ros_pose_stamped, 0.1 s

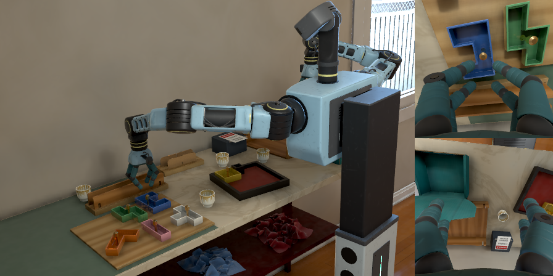R 337 -319 300, 0 0 -100, 0 100 0, 112, tips 19 -66 131, 19 66 131, -19 66 131, -19 -66 131. L 563 383 103, -1 0 -100, 24 97 0, 24, tips 19 20 130, 19 -20 131, -19 -20 131, -19 20 131. Base. Camera -835 1349 872, 69 -64 -34, -69 -72 -6
right_pose: {position: {x: 0.3372, y: -0.3186, z: 0.2998}, orientation: {x: 0.000, y: -1.000, z: 0.000, w: 0.001}}
right_gripper: {position: 0.1117}
right_thumb: {thumb_x: 0.0186, thumb_y: -0.0659, thumb_z: 0.1312}
right_index: {index_x: 0.0186, index_y: 0.0657, index_z: 0.1312}
right_middle: {middle_x: -0.0186, middle_y: 0.0657, middle_z: 0.1312}
right_ring: {ring_x: -0.0186, ring_y: -0.0657, ring_z: 0.1312}
left_pose: {position: {x: 0.5629, y: 0.3832, z: 0.1030}, orientation: {x: -0.120, y: -0.993, z: 0.001, w: 0.003}}
left_gripper: {position: 0.0242}
left_thumb: {thumb_x: 0.0186, thumb_y: 0.0201, thumb_z: 0.1305}
left_index: {index_x: 0.0186, index_y: -0.0203, index_z: 0.1306}
left_middle: {middle_x: -0.0186, middle_y: -0.0202, middle_z: 0.1307}
left_ring: {ring_x: -0.0186, ring_y: 0.0199, ring_z: 0.1306}
base: {forward: 0.0000, left: 0.0000, turn_left: 0.000}

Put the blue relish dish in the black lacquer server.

right_pose: {position: {x: 0.3373, y: -0.3187, z: 0.2998}, orientation: {x: 0.000, y: -1.000, z: 0.000, w: 0.001}}
left_pose: {position: {x: 0.5627, y: 0.3829, z: 0.0997}, orientation: {x: -0.121, y: -0.993, z: 0.001, w: 0.003}}
left_thumb: {thumb_x: 0.0186, thumb_y: 0.0200, thumb_z: 0.1305}
left_index: {index_x: 0.0186, index_y: -0.0210, index_z: 0.1307}
left_middle: {middle_x: -0.0186, middle_y: -0.0203, middle_z: 0.1306}
left_ring: {ring_x: -0.0186, ring_y: 0.0193, ring_z: 0.1306}
